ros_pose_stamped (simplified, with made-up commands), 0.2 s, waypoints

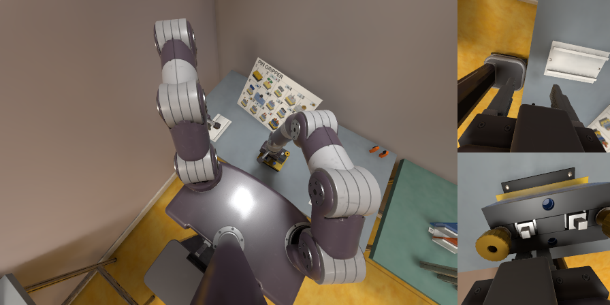R 365 47 76, 0 0 -100, 0 -100 0, 13. L 264 387 149, 1 0 -100, 100 0 1, 66. Base. Camera -11 36 913, 31 22 -92, 57 -82 0
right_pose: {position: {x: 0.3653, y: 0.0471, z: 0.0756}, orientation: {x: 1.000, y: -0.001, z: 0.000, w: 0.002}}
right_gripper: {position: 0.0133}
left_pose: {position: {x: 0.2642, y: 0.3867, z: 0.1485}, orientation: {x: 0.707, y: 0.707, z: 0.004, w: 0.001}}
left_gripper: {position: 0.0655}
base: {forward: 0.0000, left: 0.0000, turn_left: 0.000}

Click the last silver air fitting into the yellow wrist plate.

right_pose: {position: {x: 0.3648, y: 0.0472, z: 0.0651}, orientation: {x: 1.000, y: 0.000, z: 0.001, w: 0.001}}
right_gripper: {position: 0.0004}
left_pose: {position: {x: 0.2635, y: 0.3864, z: 0.1489}, orientation: {x: 0.707, y: 0.707, z: 0.004, w: 0.001}}
base: {forward: 0.0001, left: 0.0001, turn_left: 0.000}
